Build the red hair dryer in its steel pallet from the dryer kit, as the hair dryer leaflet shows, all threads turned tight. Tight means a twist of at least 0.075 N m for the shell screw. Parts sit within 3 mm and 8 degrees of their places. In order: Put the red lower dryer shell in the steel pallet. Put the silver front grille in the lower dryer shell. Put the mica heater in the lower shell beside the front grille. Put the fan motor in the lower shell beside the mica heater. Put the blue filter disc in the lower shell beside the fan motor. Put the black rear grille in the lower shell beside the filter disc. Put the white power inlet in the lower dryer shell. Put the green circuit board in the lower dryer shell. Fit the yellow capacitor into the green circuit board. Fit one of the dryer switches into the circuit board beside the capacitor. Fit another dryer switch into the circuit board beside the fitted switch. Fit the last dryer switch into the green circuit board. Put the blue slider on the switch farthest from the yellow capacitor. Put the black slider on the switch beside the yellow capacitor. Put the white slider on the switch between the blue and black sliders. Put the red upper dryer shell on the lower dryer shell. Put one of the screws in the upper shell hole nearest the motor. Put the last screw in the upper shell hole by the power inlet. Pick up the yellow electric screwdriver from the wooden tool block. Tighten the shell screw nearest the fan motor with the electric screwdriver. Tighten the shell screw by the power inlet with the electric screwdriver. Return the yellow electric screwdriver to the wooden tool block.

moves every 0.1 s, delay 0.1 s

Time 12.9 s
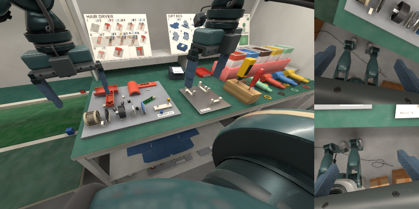C541 R535539323500600499587501550110e604499297 L449545311500600501587500550110e401503255 E470541

hold
R500498500 L500498500
R500492500e500492500 L500492500e500492500
R500483500e500483500 L500483500e500483500
R500476500e500477500 L500476500e500477500
R500473500e499475499 L500473500e501476500
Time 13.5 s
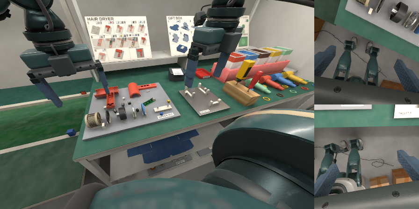C541 R535538323500600499587501550110e604500297 L449545311500600501587500550110e401504255 E470541

R500474500e499476499 L500474500e501476500
R500478500e500478500 L500478500e500478500
R500480500e500479500 L500480500e500479500
R500480500e500479500 L500480500e500480500
R500480500e500480500 L500479500e500480500
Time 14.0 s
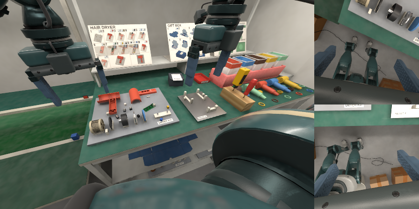C541 R535537323500600499587501550110e604499297 L449544311500600501587500550110e401503255 E470541

R500480500e500480500 L500480500e500480500
R500484500e501482501 L500484500e499481500
R500491500e501488501 L500492500e498487500
hold
hold
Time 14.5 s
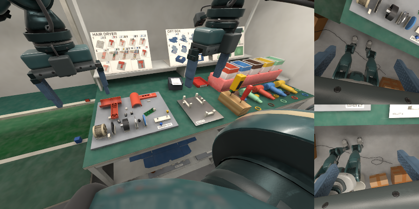C541 R535539323500600499587501550110e604499297 L449545311500600501587500550110e401503255 E470541

hold
hold
hold
B501499497
B502496489
B503492478
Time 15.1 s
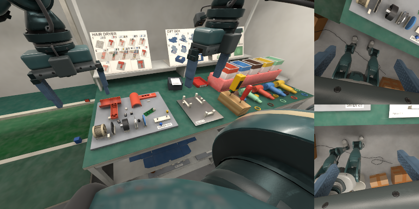C541 R535538323500600499587501550110e604499297 L449545311500600501587500550110e401503254 E470541

B505487468
B507483459
B508480450
B509477441
B510474434
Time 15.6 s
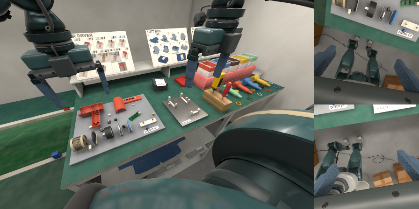C541 R535538323500600499587501550110e602499298 L449545311500600501587500550110e400502251 E470541

B510472428
B511470423
B511468420
B512467418
B512467418
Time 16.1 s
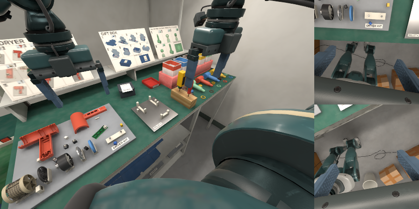C541 R535538323500600499587501550110e601499298 L449545311500600501587500550110e399503250 E470541

B512468418
B511468419
B511470423
B510472427
B510474433
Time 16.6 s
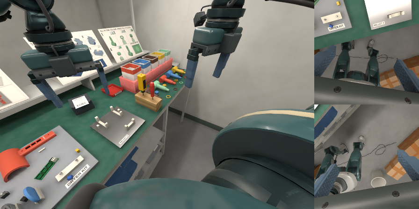C541 R535538323499600499587501550110e601499298 L449545311500600500587500550110e399502250 E470541

B509477441
B508480448
B507483457
B505487466
B504491476
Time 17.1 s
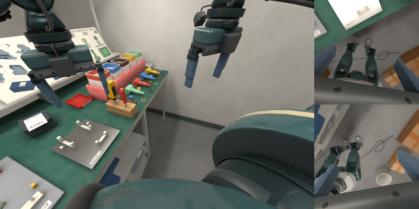C541 R535538323499600499587501550110e603499297 L449545311500600501587500550110e400502253 E470541

B502495487
hold
hold
hold
hold
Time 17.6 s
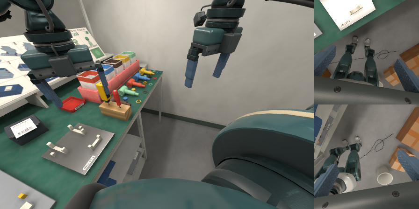C541 R535538323500600499587501550110e604499297 L449545311500600501587500550110e401502255 E470541

hold
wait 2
E501500
E513500
E537499
E569498
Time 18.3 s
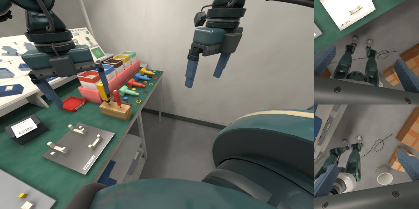C541 R536538323500600499587501549110e605499296 L450545312500600501587500549110e401503256 E470541

E601497
E628497
E647497
E656497
E655496
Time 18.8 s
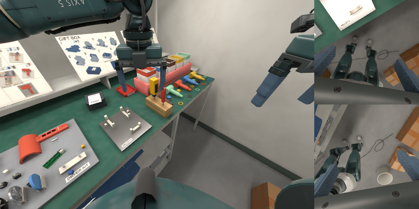C540 R578539292499600500600501499110e624499235 L498545326500600501600500499110e427503301 E500540

E643496
E622497
E591498
E556499
hold
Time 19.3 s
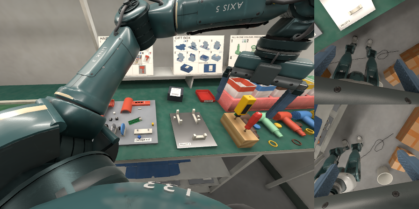C539 R600539225499600500575501433110e597499152 L562546303501600500575500434110e493503331 E541539

hold
hold
hold
hold
hold
L491504506500499500500
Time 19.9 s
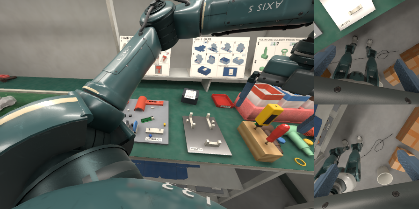C539 R599539216499600500568501427110e589499143 L569546297501600500568500427110e503503332 E547539

L480508514500497500495
L468513523500495500500
L461515528500494500492
L458517531500494500500e454512523
L457518531500493501497e452512519
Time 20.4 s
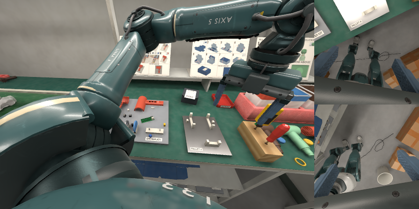C539 R599539216499600500568501427110e589500143 L555551307501600500573499432102e491507340 E547539

L457518531500493501500e450514516
L457517531500493501497e450517513
L457517531500494500500e450519509
L456518531500494501497e449521506
L457517531500493501500e450522502
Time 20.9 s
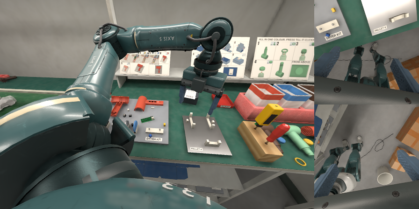C539 R599539216499600500568501427110e589499143 L532561324501600500581499441093e464515348 E547539

L458517531500493501496e452520497
L457518531500493500500
L457517530500494500497
L457517531500493501500
L457517531500493501497
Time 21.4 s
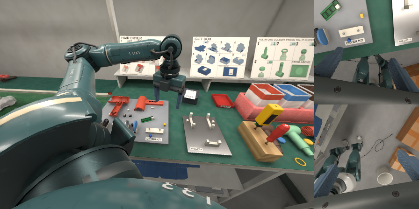C539 R599539216499600500568501427110e589499143 L510570340501600500587499452085e438527346 E547539

L457518531500493501500
L457517531500494501497
L457517531500494500500
L458517531501493500496
L458518530501493501500
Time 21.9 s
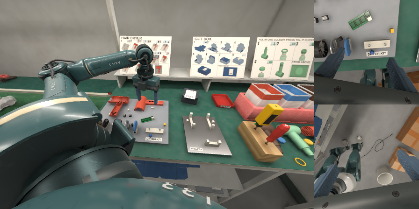C539 R599539216499600500568501427110e589499143 L487579357501600499593499463076e418538336 E547539

L457518531500493501497
L457517531500493500500e484511482
L457517531501494500497e487511485
L457517531501494501500
L457518531500493501497
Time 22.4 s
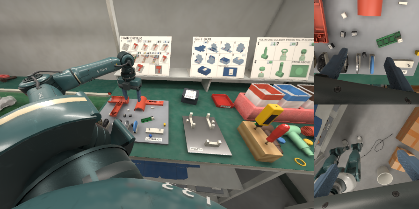C539 R599539216499600500568501427110e589500143 L464589374501600500597499474069e408544326 E547539

L458518531500493500500
L458517531501493500497
L460516529501494501500
L463516526500494501500e503501503
L470517522500495500500
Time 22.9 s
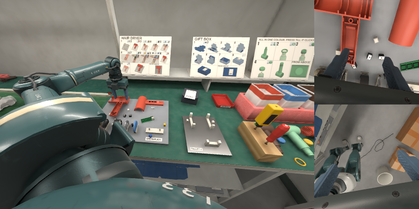C539 R599539216499600500568501427110e589500143 L442598390500600499599500486063e406544324 E547539

L477518518501497500500
L485519512
L492518507
L497512503
L499504501
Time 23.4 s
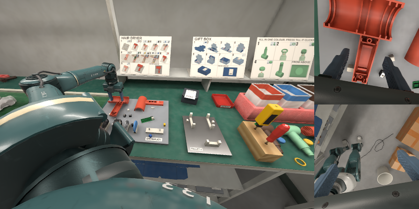C539 R599539216499600500568501427110e589499143 L433608396500600499599500490063e408544326 E547539

hold
L500499499500499500500
hold
hold
L502507500
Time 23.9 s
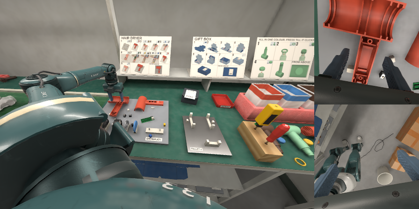C539 R599539216499600500568501427110e589499143 L433608396500600500600500491063e408544326 E547539

L503515499501500499500
L501520499
L500521499
L500519500
L500515500
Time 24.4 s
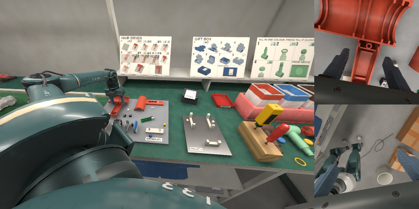C539 R599539216499600500568501427110e589499143 L434616396501600500600499491063e408544327 E547539

L500508500
hold
L500500500
L500500500500500500460
L500500500500500500460
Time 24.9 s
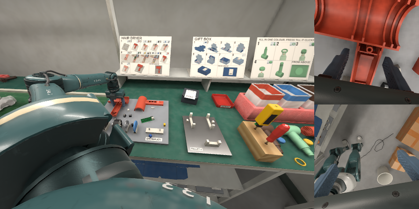C539 R599539216499600500568501427110e589499143 L434619396501600500600499491063e409543328 E547539

L500500500500500500460
L500500500500500500460
L500500500500500500460
L500500500500500500490
L500500500500500500490
L500500500500500500490
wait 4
L500488500
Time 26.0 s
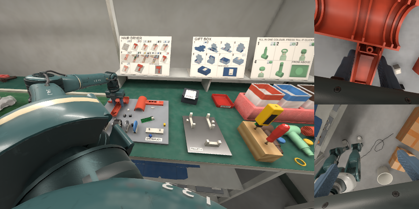C539 R599539216499600500568501427110e589499143 L434619396501600500600499491041e409543328 E547539

L501475500
L501464500
L501459500e497504496
L506459498
L513463496
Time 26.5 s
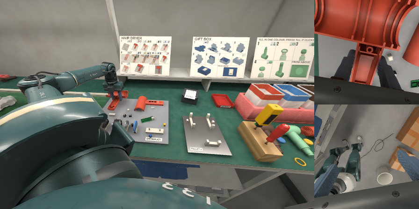C539 R599539216499600500568501427110e589499143 L434604396501600501600499491041e407544326 E547539

L524476491
L535487487
L544495484
L549499482
L552500481
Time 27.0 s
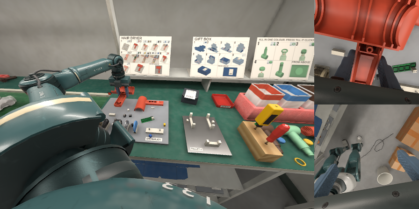C539 R599539216499600500568501427110e589499143 L451594390500600501600500491041e408543327 E547539

L552500480
L553500480
L552500480
L552500481
L552500481500500500500
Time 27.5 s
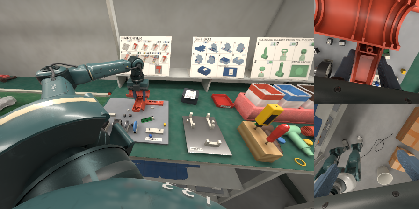C539 R599539216499600500568501427110e589499143 L478594379501600500600500491041e416540334 E547539

Re500500501 L552500481e530488520
L552500481
L552499481
L552500480
L552499481
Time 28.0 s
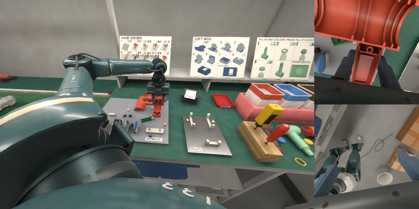C539 R599539216499600500568501427110e589499143 L506594369500600500600500491041e432534345 E547539

L552500481
L552500481e548491511
L552500481e550491508
L552500481e549492504
L553500480
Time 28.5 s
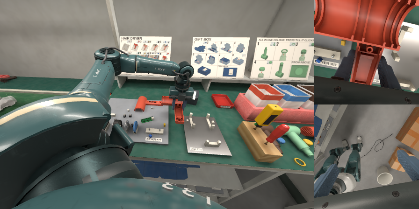C539 R599540216499600500568501427110e589500143 L533595358500600500600500491041e456530351 E547539

L552499481
L551499481
L549500481
L547501482
L540504485
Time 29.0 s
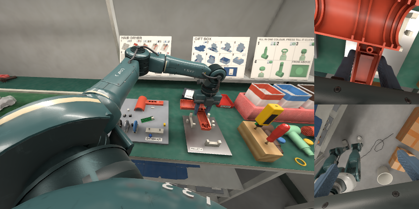C539 R599539216499600500568501427110e589499143 L560594348500600500600500491041e483529349 E547539

L532509488
L521518492
L512526496
L505527499
L501522500
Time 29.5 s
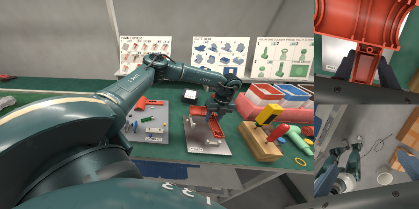C539 R599539216499600500568501427110e589499143 L573603344500600500600500491041e498533344 E547539

L500513500e503502499
Le503497499
hold
hold
L499505499
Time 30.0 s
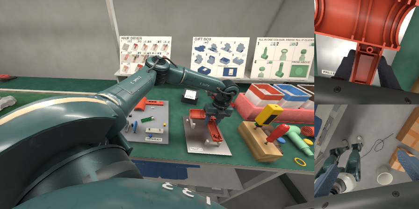C539 R599539216499600500568501427110e589500143 L573608343500600500600500491041e500536344 E547539

L498509499
L498512499
L499513500
L500514500
L500513500
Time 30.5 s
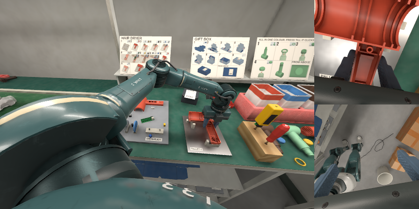C539 R599539216499600500568501427110e589500143 L572613343500600500600500491041e500538344 E547539

L500510499
L500507500
L500504500
hold
hold
L500501500500500501510
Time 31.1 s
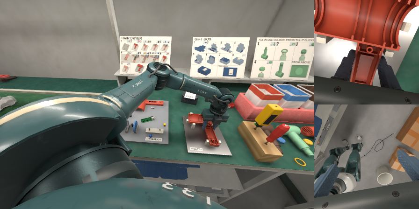C539 R599539216499600500568501427110e589500143 L573617343501600500600499491041e500540344 E547539

L500501500500500501509
hold
hold
L500493500
L500482500
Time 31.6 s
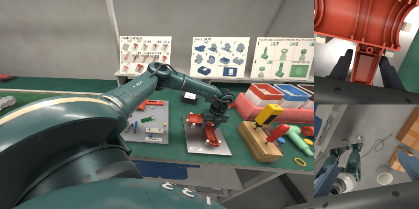C539 R599539216499600500568501427110e589500143 L572617343500600500600500491050e501541344 E547539

L498470500
L494462500
L485465501500500500497
L472477502
L459488502500500500495
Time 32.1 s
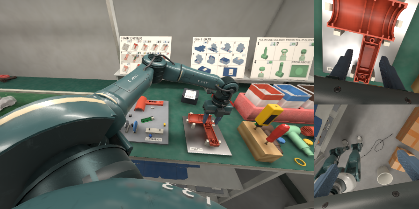C539 R599539216499600500568501427110e589500143 L569603343500600500600500491049e496533346 E547539

L450495502
L445499503500500500496
L442500503
L442500502499500501496
L443500502
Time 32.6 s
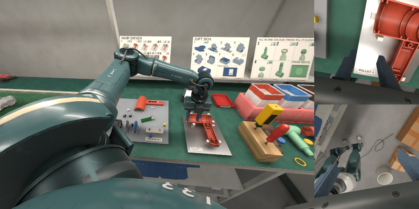C539 R599539216499600500568501427110e589500143 L544600345501600501600499491040e470530351 E547539

L443500503500500501496
L442500503
L442501502500500501496
L443500502
L442500503499500501496
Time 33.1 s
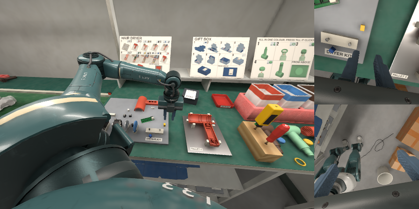C539 R599539216499600500568501427110e589500143 L514600346500600501600500491028e439534347 E547539

L442500503
L443500503500500500497
L442500502e452521456
L444500502500500501496e459524455
L446500502e466520455
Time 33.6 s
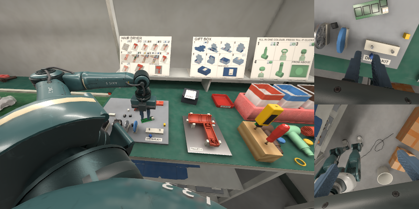C539 R599539216499600500568501427110e589499143 L483599347501600500600499491021e410543329 E547539

L452502503e474515459
L459507502e481512465
L471512502
L482517501
L491515501
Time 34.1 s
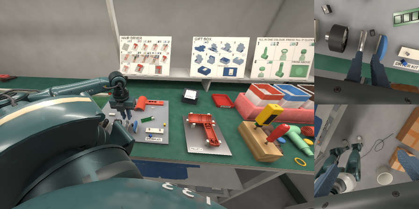C539 R599539216499600500568501427110e589499143 L460602348500600500600500491017e396551309 E547539

L497508500
hold
hold
hold
L501508501499501499500
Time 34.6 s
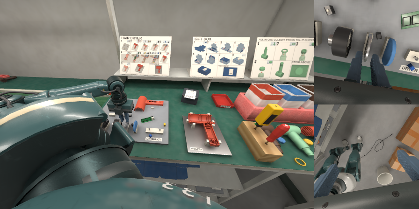C539 R599539216499600500568501427110e589499143 L458606349500600500600500491017e395551307 E547539

L501517501
L501520500
L500517500e500503500
L500510500e499502499
Le500500500
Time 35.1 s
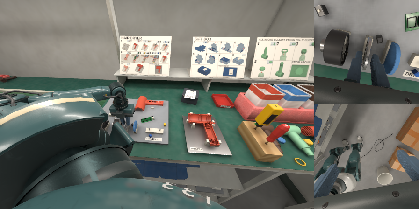C539 R599539216499600500568501427110e589499143 L458614349501600499599499490017e396550308 E547539

hold
hold
L500500500500500500483
hold
hold
hold
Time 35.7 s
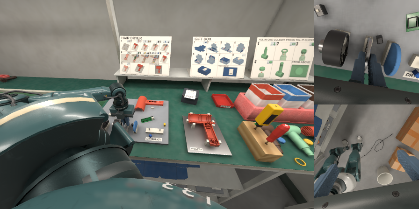C539 R599539216499600500568501427110e589499143 L458614349501600499600499490005e396550308 E547539

hold
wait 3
L500489500
L500476500
L500465500e498502497
L501460501e501505501
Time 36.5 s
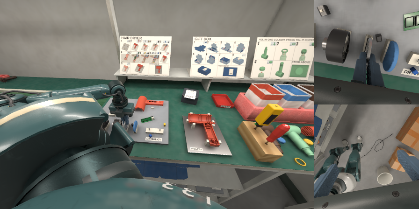C539 R599539216499600500568501427110e589499143 L458610349501600499600499490004e395550307 E547539

L506460501
L513464502
L524474504
L534485505
L544495506
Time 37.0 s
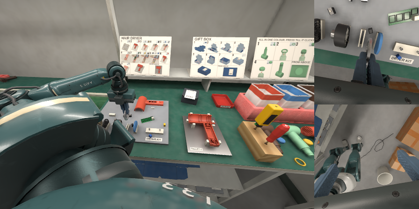C539 R599539216499600500568501427110e589500143 L463591350501600500600499490004e399549313 E547539

L550499507
L553501507
L554500508
L554500507
L553500507
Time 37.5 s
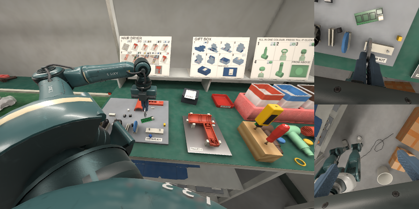C539 R599539216499600500568501427110e589500143 L489589353500600499599500490004e416539335 E547539

L553501508e549483526
L554501508
L553499508
L553500507
L554500508501499500500
